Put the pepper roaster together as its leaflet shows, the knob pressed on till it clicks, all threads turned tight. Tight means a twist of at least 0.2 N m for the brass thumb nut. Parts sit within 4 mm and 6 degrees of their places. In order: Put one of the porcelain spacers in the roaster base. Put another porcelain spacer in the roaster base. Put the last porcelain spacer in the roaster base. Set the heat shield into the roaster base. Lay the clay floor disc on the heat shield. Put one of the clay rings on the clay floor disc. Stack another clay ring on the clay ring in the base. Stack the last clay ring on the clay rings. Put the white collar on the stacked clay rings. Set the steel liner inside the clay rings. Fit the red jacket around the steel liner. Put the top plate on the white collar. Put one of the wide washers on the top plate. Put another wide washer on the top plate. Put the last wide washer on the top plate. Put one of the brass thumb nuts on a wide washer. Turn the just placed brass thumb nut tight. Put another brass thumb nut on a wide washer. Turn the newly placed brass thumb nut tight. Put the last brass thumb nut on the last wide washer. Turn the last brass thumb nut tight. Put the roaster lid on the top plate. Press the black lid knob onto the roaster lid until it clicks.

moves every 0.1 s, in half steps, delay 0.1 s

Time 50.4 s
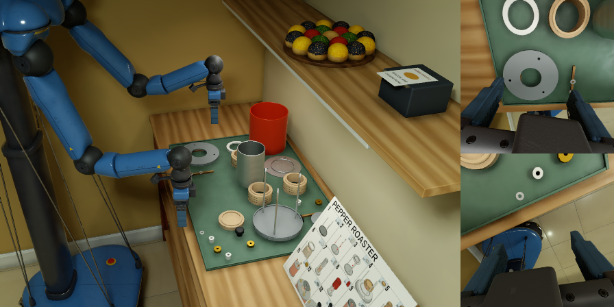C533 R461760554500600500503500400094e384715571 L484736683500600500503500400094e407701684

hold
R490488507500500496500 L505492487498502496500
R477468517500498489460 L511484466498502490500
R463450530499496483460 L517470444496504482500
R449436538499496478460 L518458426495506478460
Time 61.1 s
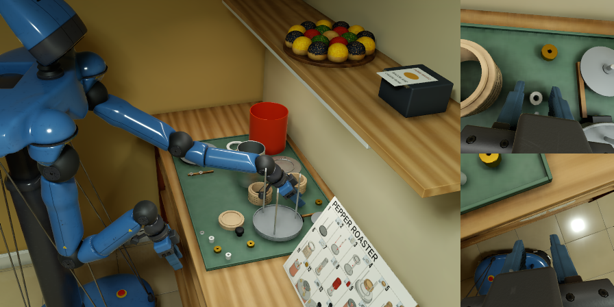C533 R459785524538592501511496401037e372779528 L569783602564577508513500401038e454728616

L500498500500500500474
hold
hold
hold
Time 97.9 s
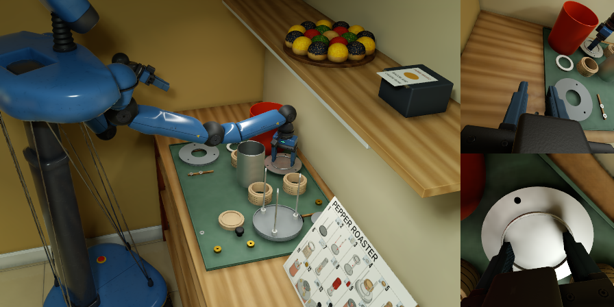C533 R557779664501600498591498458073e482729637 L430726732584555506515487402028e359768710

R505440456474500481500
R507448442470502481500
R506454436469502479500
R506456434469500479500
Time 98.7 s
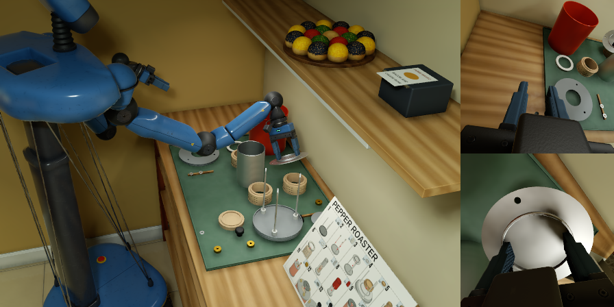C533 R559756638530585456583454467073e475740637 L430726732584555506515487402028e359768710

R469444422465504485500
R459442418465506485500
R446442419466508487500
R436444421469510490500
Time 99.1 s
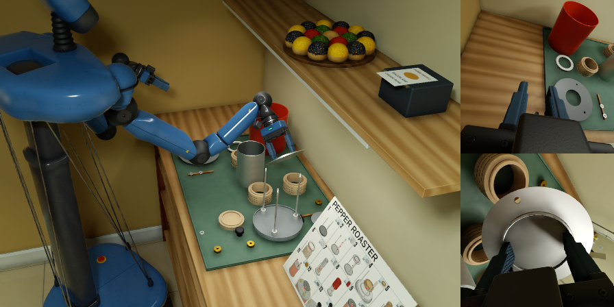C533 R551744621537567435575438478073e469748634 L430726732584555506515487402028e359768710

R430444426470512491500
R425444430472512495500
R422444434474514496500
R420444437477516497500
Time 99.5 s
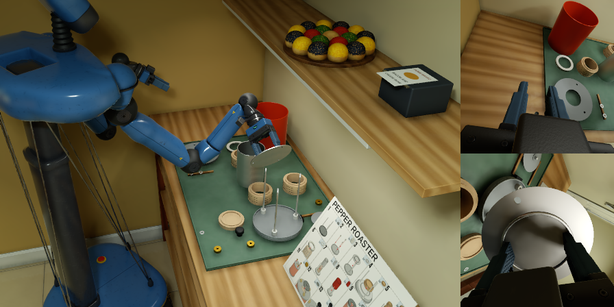C533 R535732605534550420570430486073e462756631 L430726732584555506515487402028e359768710

R419444440478516501500
R416442443479518503500
R414442449481520502500
R413442451486520502500
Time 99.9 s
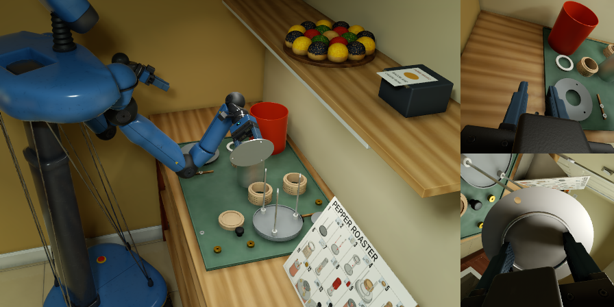C533 R517720592523537410568428488073e457760628 L430726732584555506515487402028e359768710

R412442454488520503500
R411442457489522505500
R407444458492526506500
R406444461494528507500
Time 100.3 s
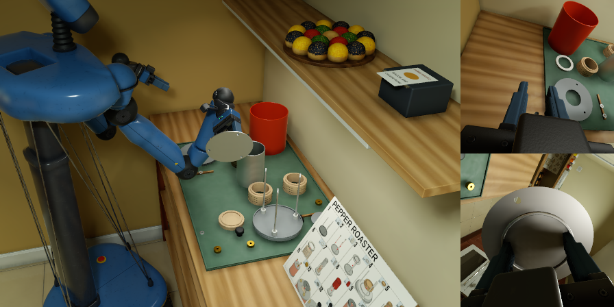C533 R497708582508530405568429483073e457761627 L430726732584555506515487402028e359768710

R404446466500528509500
R401448470504530509500
R402450471508534508500
R404454475510534509500
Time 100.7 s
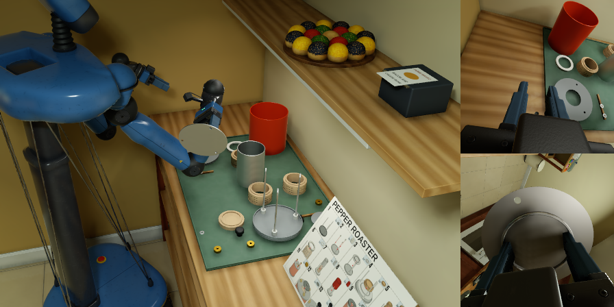C533 R475697575485532406567433467073e464756625 L430726732584555506515487402028e359768710

R410460479512534508500
R418466482514534507500
R423470484517534508500
R428472486518532507500
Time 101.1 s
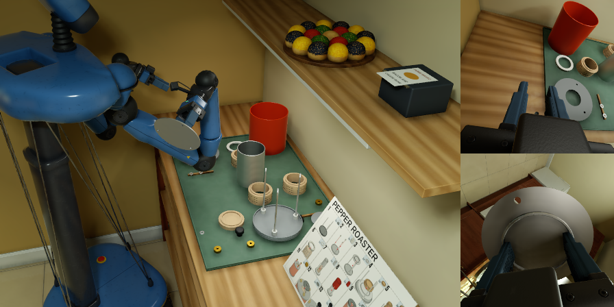C533 R456689571461541418558442443073e475746620 L430726732584555506515487402028e359768710

R431474487519532504500
R433476488519532504500
R438478488518532505500
R440480489518530505500
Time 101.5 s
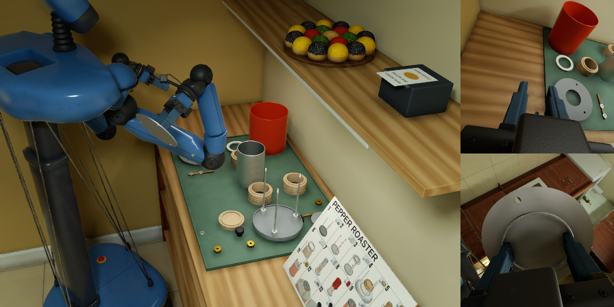C533 R441684568441550437544454423073e484735607 L430726732584554506515487402028e359768710

R448484490517526503500
R459486492514522502500
R477490497507512501500
hold
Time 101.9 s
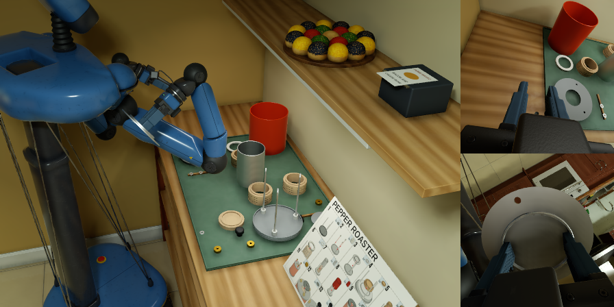C533 R431681566430555455529465411073e486727590 L430726732584554506515487402028e359768710

R501498502
hold
hold
hold
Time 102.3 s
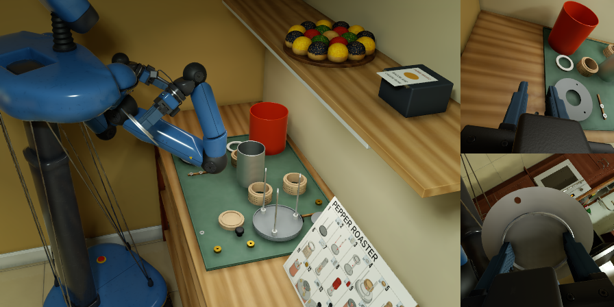C533 R430681567430555455529465411073e486727589 L430726732584555506515487402028e359768710

hold
R500494500 L500494500
R498484501e499486498 L500486500e500486500
R498474501e497476499 L500476500e497476497
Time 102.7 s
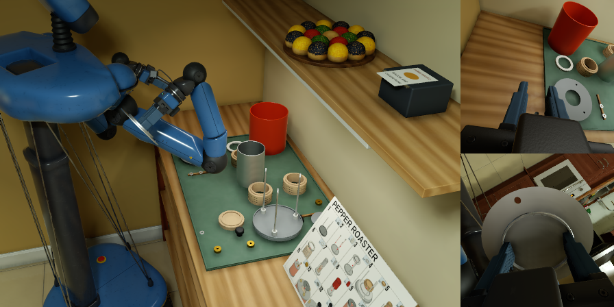C533 R430680566430555455529465411073e486726589 L430725732584555506515487402028e359768710

R500468500e497470499 L498468501e497466497
R499460498e499462498 L497460499e501462502
R498450501e504452498 L498452501e507456506
R498450501e505450498 L500450500e508454508
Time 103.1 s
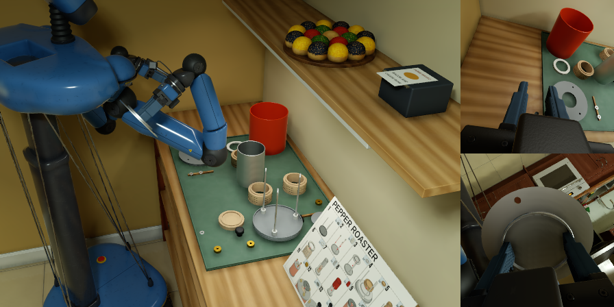C533 R430672566430555455529465411073e486719589 L430717732584555506515487402028e359761710

R500456500e501456497 L500456500e503458503
R500460500e499460498 L500460500e499460498
R500460500e500462500 L500460500e497460499
R500458500e500460500 L500460500e500460500
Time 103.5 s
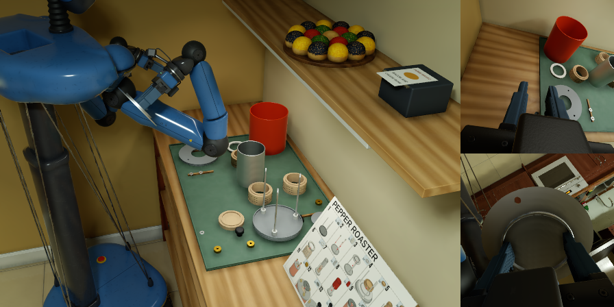C533 R430662566430555455529465411073e487709589 L430707732584555506515487402028e360751711

R500460500e499462498 L498462501e499462498
R498458501e499460498 L498460501e500460500
R498456501e501458497 L500458500e501458502
R500458500e500460500 L500458500e500460500
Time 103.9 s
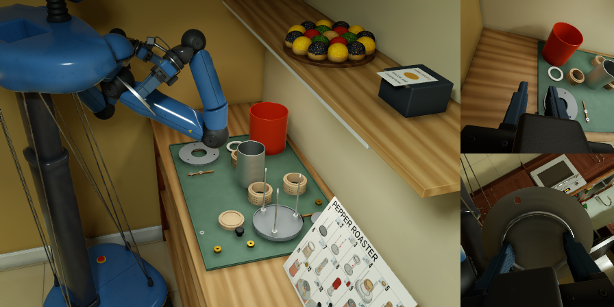C533 R430653566430555455529465411073e487700589 L430698732584555506515487402028e360742711

R500458500e499460498 L499458498e500460500
R500460500e499462498 L499462498e499462498
R498462501e497464499 L500464500e497462499
R498462501e497462499 L498462501e497462499
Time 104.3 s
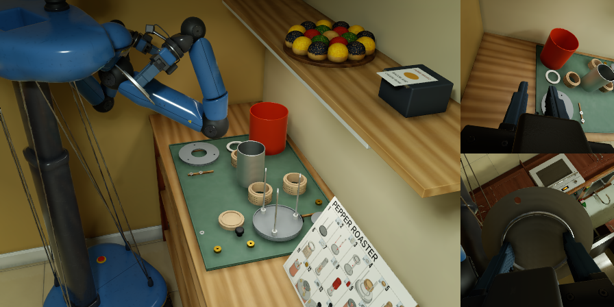C533 R430644566430555455529465411073e487691589 L430689732584555506515487402028e361733711

R500460500e499460498 L498460501e500460500
R500458500e499460498 L500460500e500460500
R500458500e500458500 L500458500e500460500
R500458500e500460500 L500458500e500458500
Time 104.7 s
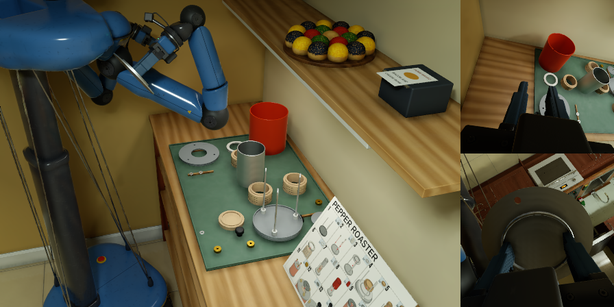C533 R430635566430555455529465411073e487682589 L430680732584555506515487402028e360724711

R500458500e500460500 L498458501e500458500
R498458501e500458500 L498458501e500460500
R498458501e499460498 L500460500e500460500
R498464501e497466499 L500466500e496464495
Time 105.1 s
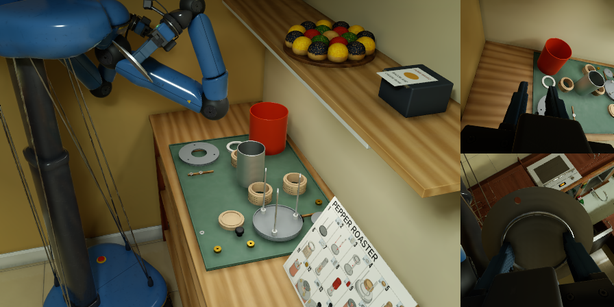C533 R430626566430555455529465411073e487673589 L430671732584555506515487402028e360715711

R500472500e494476501 L500474500e489468490
R500484500e494486501 L499482498e492480492
R500494500
L498498501
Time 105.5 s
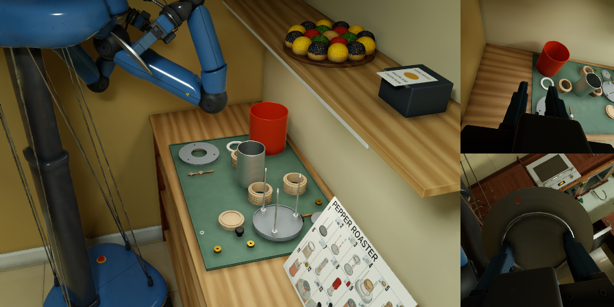C533 R430621566430555455529465411073e486667589 L430666732584555506515487402028e359708710

R501496502500502500500
hold
hold
hold
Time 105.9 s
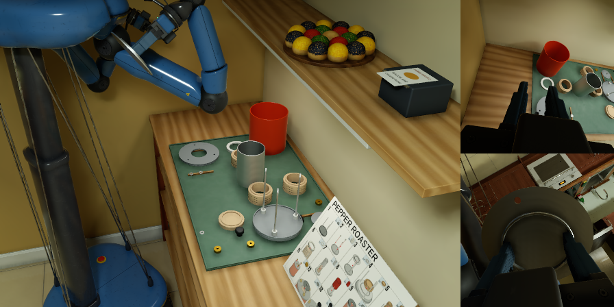C533 R431621567429555456528465411073e486667589 L430666732584555506515487402028e359708710

R512508488489490500500
R527520477479482498500
R537528475474480496500
R544532472472478495500
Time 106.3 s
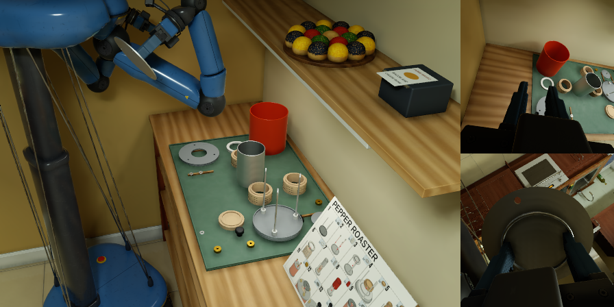C533 R434624563434551445535456418073e484672593 L430666732584555506515487402028e359708710

R551538466470476496500
R556542464472474495500
R564550461474474492500
R572558459475474489500
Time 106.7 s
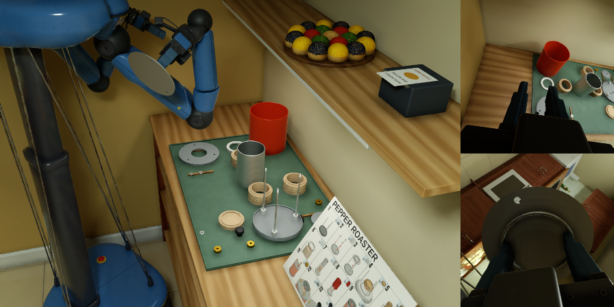C533 R446634556448539423547438437073e474688601 L430666732584555506515487402028e359708710

R578564463479476487500
R581568466487478486500
R582572472493480484500
R583576476497484484500
